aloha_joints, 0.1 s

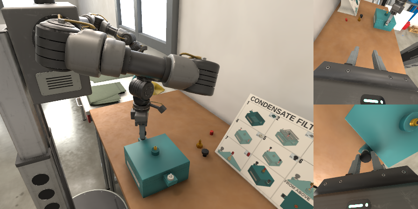R joints 75 20 -105 134 -85 -24 51, 310 -154 931, -1 1 -100, -44 -90 0, 30. L joints 79 60 -103 100 -29 36 48, 487 240 1035, -2 -85 -53, -100 1 1, 40. Torso joints 856. Base. Camera 81 -813 1454, 36 80 -48, 91 -41 0
[1.383, 1.053, -1.805, 1.741, -0.509, 0.625, 0.837, 0.36, 1.310, 0.349, -1.835, 2.342, -1.478, -0.412, 0.886, 0.28, 0.856, 0.000, 0.000, 0.000]

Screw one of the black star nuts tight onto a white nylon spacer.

[1.383, 1.053, -1.805, 1.741, -0.510, 0.625, 0.837, 0.36, 1.310, 0.348, -1.835, 2.341, -1.478, -0.411, 0.886, 0.43, 0.856, 0.000, 0.000, 0.000]
